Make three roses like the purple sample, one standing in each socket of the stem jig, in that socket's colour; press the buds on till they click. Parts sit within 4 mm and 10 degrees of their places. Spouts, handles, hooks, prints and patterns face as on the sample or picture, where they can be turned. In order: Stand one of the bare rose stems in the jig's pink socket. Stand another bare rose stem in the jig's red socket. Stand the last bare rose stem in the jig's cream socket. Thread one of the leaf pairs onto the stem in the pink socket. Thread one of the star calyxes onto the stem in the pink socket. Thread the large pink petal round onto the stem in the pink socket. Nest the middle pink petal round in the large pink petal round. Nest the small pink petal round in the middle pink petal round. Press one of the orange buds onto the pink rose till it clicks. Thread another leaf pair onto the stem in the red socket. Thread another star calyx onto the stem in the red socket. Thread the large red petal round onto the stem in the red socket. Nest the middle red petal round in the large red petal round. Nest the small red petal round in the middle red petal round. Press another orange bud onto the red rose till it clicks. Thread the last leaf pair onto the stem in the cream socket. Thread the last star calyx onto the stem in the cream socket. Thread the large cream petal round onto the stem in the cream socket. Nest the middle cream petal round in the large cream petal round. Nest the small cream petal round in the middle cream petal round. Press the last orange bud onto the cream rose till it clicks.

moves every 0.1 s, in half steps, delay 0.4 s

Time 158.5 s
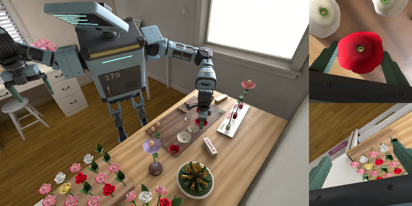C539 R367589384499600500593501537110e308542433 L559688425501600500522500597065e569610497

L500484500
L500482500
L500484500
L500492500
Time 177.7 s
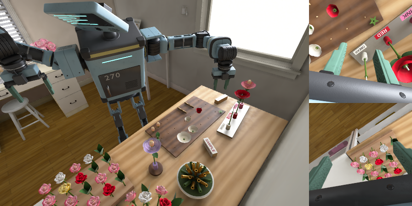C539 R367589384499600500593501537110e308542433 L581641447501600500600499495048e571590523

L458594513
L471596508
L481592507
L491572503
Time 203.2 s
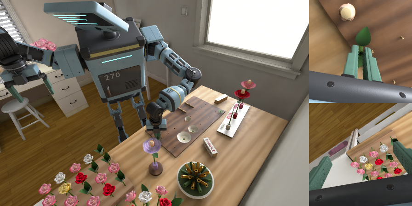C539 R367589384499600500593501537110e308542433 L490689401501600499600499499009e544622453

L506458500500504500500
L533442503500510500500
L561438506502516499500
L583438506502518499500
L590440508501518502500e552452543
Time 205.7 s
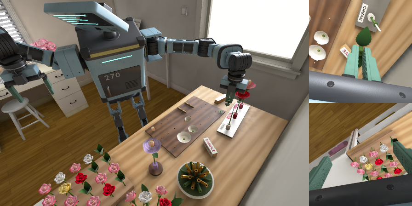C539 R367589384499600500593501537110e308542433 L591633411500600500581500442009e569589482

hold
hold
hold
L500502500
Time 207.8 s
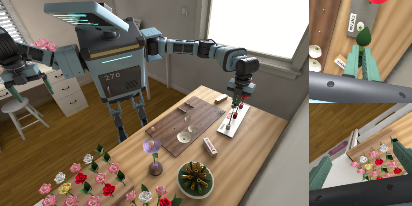C539 R367589384499600500593501537110e308542433 L597642413500600500577500436009e569592484

L500512500
L502512499
L502510499
L500510500
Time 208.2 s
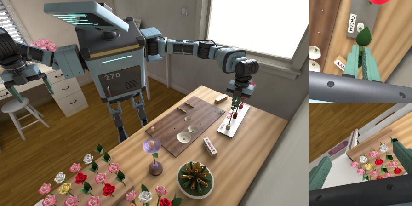C539 R367589384499600500593501537110e308542433 L597645413500600500577500436009e569593484

L500512500
L500512500
L500510500
L500510500
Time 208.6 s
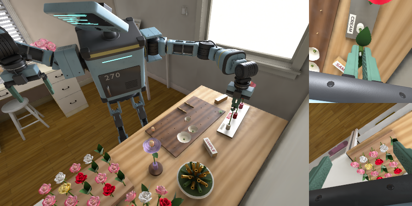C539 R367589384499600500593501537110e308542433 L597647413500600500577500436009e569594484

L500510500
L500510500
L500512500
L500512500
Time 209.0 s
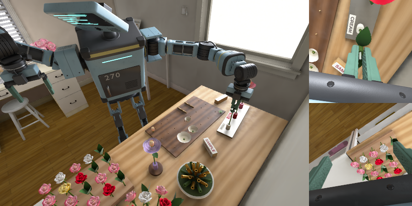C539 R367589384499600500593501537110e308542433 L597649413500600500577500436009e569595484

L500510500
hold
L500502500
hold
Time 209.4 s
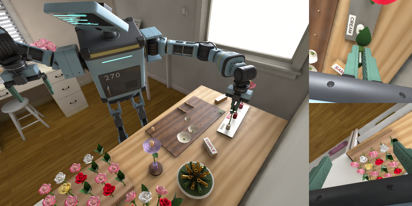C539 R367589384499600500593501537110e308542433 L597652413500600500577500436009e569596484

hold
L502500499500500500510
hold
L500500500
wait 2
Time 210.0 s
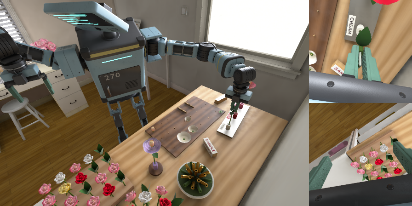C539 R367589384499600500593501537110e308542433 L597653413500600500577500436009e569596484

hold
L500480500500496500500
L501460502500492500500
L500450506500480500500
L500452513500468500500
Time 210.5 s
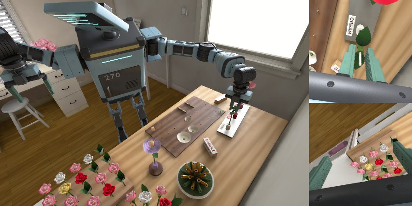C539 R367589384499600500593501537110e308542433 L597653413501600500577500436019e569596484

L502456516500464500500e505480515
L500464519500464500526e505480520
L499472522500462500500
L500476523500462500500
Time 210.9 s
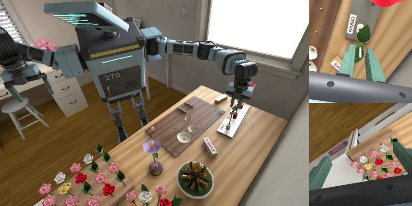C539 R367589384499600500593501537110e308542433 L597644414500600500584500445019e570593486

L502482525500462500500
L501484525500462500500
L501486527500462500500
L501488527500464500500
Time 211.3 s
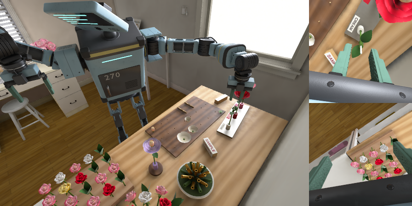C539 R367589384499600501593501537110e308542433 L597636419501600500597499475045e571590490

L502492529500464500500
L501496527500462500500
L501498527500462500500
L502500529501462502500
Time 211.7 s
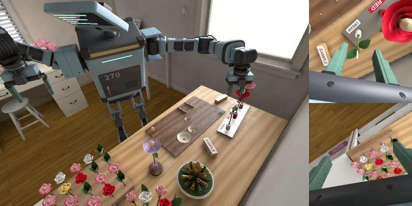C539 R367589384499600501593501537110e308542433 L597633424501600500600499500045e572589496

L500502530501464502500
L499504528500464500500
L501506527500462500500
L501510527500462500500
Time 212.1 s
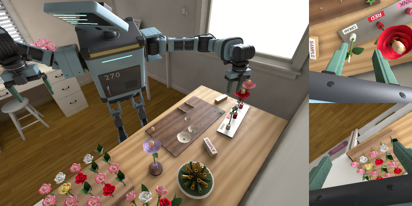C539 R367589384499600500593501537110e308542433 L597632430501600500596499528045e573589502

L501514527500462500500
L501516527500462500500
L502518529498462501500
L501522527498464501500
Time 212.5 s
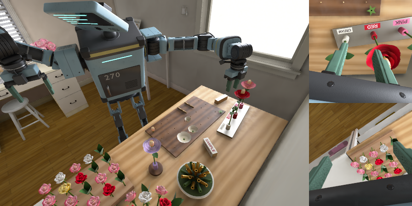C539 R367589384499600500593501537110e308542433 L598633436501600500584499554045e573590508

L501526527500464500500
L501530525500462500500
L500536523500462500500
L502544523500462500500
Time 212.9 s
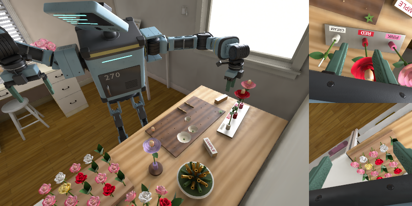C539 R367589384499600500593501537110e308542433 L598638443501600500563500578045e572590515

L500554519500464500500
L500562517500466500500
L500570513500470500500
L501576508500476500500
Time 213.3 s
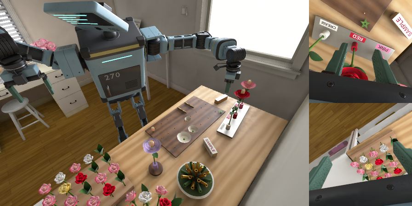C539 R367589384499600500593501537110e308542433 L598644448501600500541500591045e572591520

L501572502500486500500
L500566500e501508491
L500562500e502506487
L500558500498500501500
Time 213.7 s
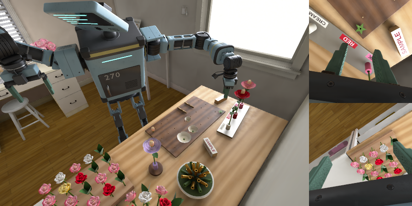C539 R367589384499600500593501537110e308542433 L598659451501600500518499598045e571593522

L498552501
L498546501
L499524498
L500508500
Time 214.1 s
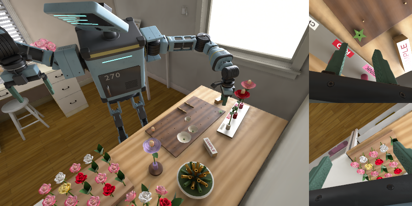C539 R367589384499600500593501537110e308542433 L598675451501600500514500599045e572595519

L500500500
hold
L500502500
L502512499
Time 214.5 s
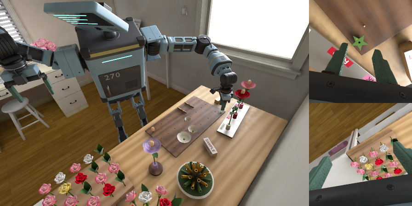C539 R367589384499600500593501537110e308542433 L598681451501600500514500599045e572597517

L502522499
L500530500
L500534500
L500532500
L500524500
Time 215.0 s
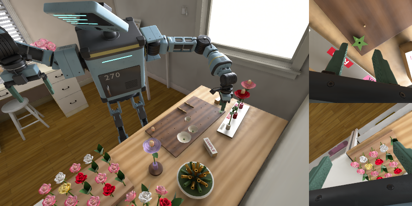C539 R367589384499600500593501537110e308542433 L598683451501600500514500599045e572598516

L501514502
hold
hold
L499500498500500500497
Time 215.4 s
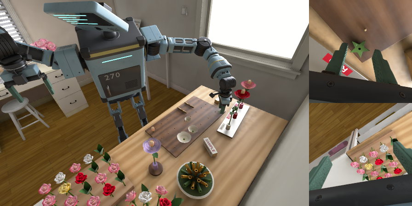C539 R367589384499600500593501537110e308542433 L598689451501600500514500599045e571600514

hold
L500500500500500500497
hold
L500500500500500500497
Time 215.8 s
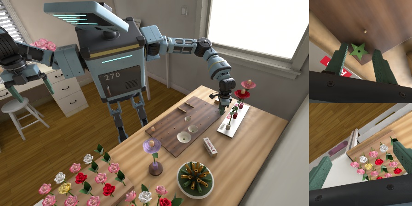C539 R367589384499600500593501537110e308542433 L598691451501600500514500599045e571601514

hold
L500500500500500500497
hold
L500500500500500500497
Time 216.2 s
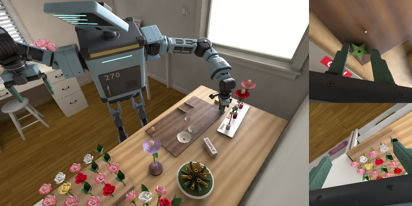C539 R367589384499600500593501537110e308542433 L598691451501600500514500599036e571601514

hold
hold
hold
L500480500
L498460501
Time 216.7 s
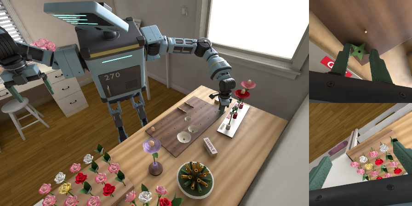C539 R367589384499600500593501537110e308542433 L598691451501600500514500599034e571601514

L497448503
L496442506
L496438506
L493440505
L493440505
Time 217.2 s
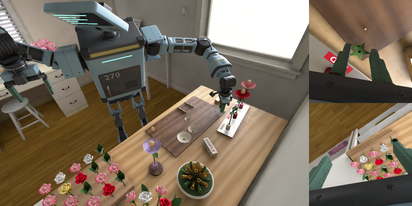C539 R367589384499600500593501537110e308542433 L598682451501600500514500599034e572598517

L494440506
L494438506
L493436505
L494426500
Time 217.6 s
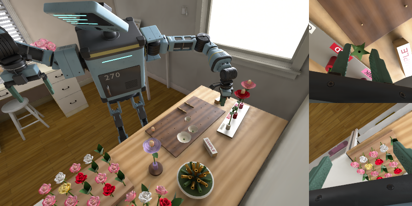C539 R367589384499600500593501537110e308542433 L597670452501600500514500599034e571594522

L496416495
L500410487
L501410478502500499500
L504416463502498499500
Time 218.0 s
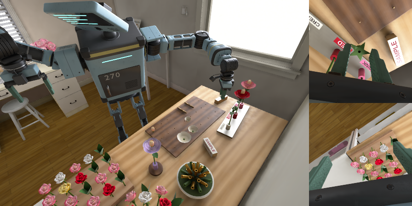C539 R367589384499600500593501537110e308542433 L595655453501600500514500599034e571591525

L506424445e510492439
L507442425e509490418
L509460412e505494402
L508488404500498500500e500498398
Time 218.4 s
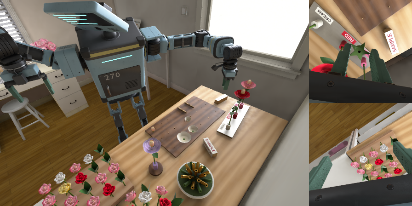C539 R367589385499600500593501537110e308542433 L595636449501600500513500599034e572589521

L508514404
L504534411
L502546427499498498500
L500548453
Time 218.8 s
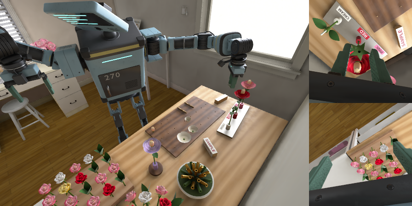C539 R367589384499600501593501537110e308542433 L597628428500600500512500599034e573588501

L501540478
L502524495
hold
hold
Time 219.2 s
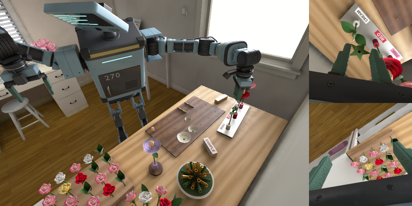C539 R367589384499600500593501537110e308542433 L598636415501600501511499599034e570591485

hold
L499504498
L499508496
L497510497501500502500
L497510499
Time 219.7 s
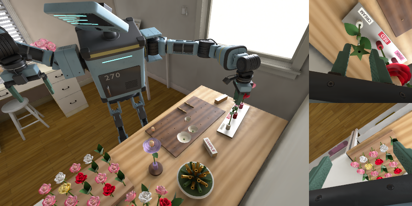C539 R367589384499600500593501537110e308542433 L598639414501600500511500599034e570592485

L499510498
L500510500
L500510500
L500512500
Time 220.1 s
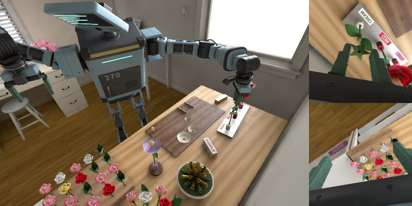C539 R367589384499600500593501537110e308542433 L598640413500600500511499599034e569593484

L500512500
L500512500
L500510500
L500510500
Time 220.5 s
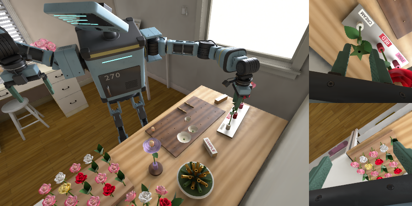C539 R367589384499600500593501537110e308542433 L597642413500600500511500599034e569594484

L500510500
L500512500
L500512500
L500510500
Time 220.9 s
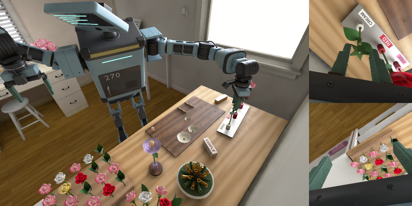C539 R367589384499600500593501537110e308542433 L597645413500600500511499599034e569595484

L500510500
L500512500
L500508500
hold
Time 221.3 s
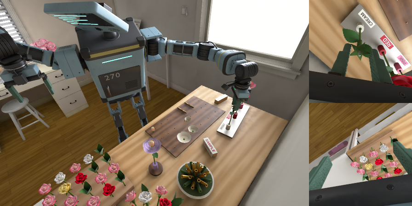C539 R367589384499600500593501537110e308542433 L597648413500600500511500599034e569596484

L500500500
hold
hold
L500500500500500500510
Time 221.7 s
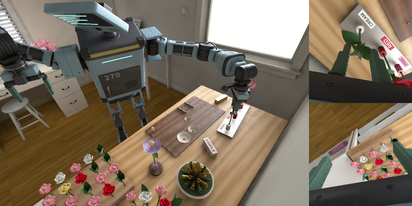C539 R367589384499600500593501537110e308542433 L597649413500600500511500599034e569596484

hold
hold
hold
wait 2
L494484500
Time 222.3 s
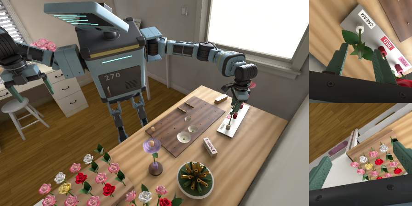C539 R367589384499600500593501537110e308542433 L597649413500600500511500599044e569596484

L482468498
L454470489500502500500e502484506
L423486481500504500500
L405506479
L401522478500502500540
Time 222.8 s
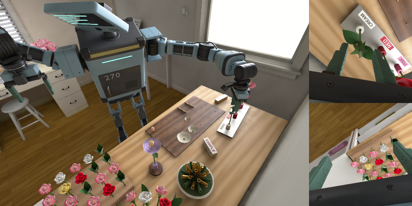C539 R367589384499600500593501537110e308542433 L596646413501600500511500599044e569595485

L403532477498504501540
L405538477498504501540
L405542479501502502527e491516474
L407544478501502502500e487516469
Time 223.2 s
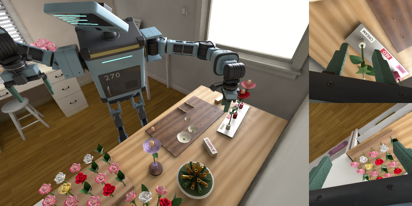C539 R367589384499600501593501537110e308542433 L577646408501600500513500599050e569596485

L410548479500504500500e484522467
L412552480e481526464
L413558482500502500500e478532463
L417558481498504501500e476532462
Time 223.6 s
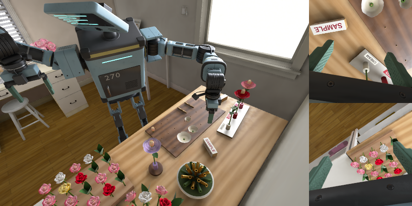C539 R367589384499600500593501537110e308542433 L556655403501600500516500599091e567600479

L426566484e474534463
L440566486501502502500
L463556492500502500500
L486542497
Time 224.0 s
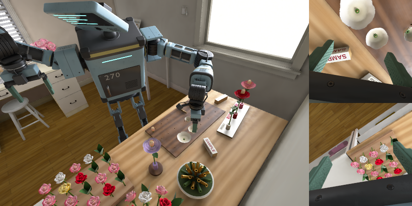C539 R367589384499600501593501537110e308542433 L535669399501600499519500598091e562606471

L497524499
hold
L500500500
hold
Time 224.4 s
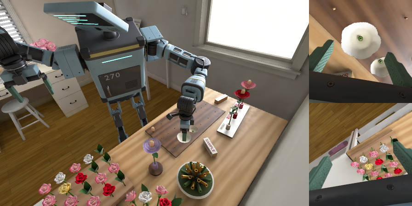C539 R367589384499600500593501537110e308542433 L529680397501600500519500598091e558612467

L500502500
L500512500
L500524500501500502500
L500532500
L500532500
L500530500
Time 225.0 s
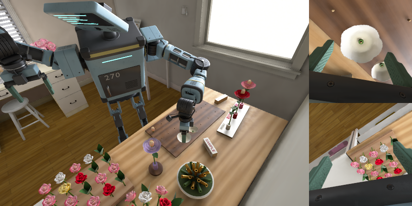C539 R367589384499600500593501537110e308542433 L529682397501600499519500598091e558613467

L500526500
L500514500
hold
L500500500
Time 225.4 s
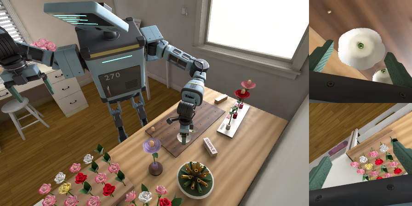C539 R367589384499600500593501537110e308542433 L529688397500600500519500598091e556617466

L500500500500500500495
hold
hold
hold
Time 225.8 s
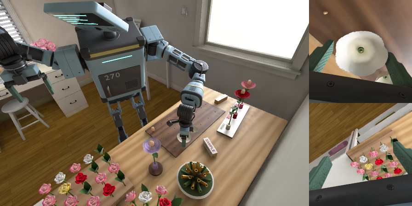C539 R367589384499600500593501537110e308542433 L529691397501600500520500598091e556618466

L500498500
L500494500
L500490500500500500479
L500488500
L500486500500500500481
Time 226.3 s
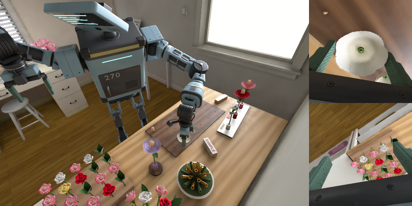C539 R367589384499600500593501537110e308542433 L529690397501600500520500598086e556617466

L500486500
L500488500
L500488500
L500484500
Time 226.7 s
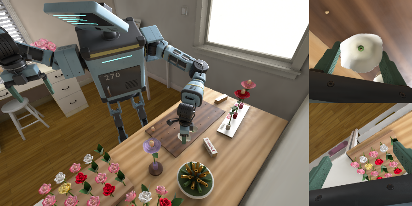C539 R367589384499600500593501537110e308542433 L529688397501600500519500598060e556617466

L502480499e506484498
L502484499
L500492500
hold
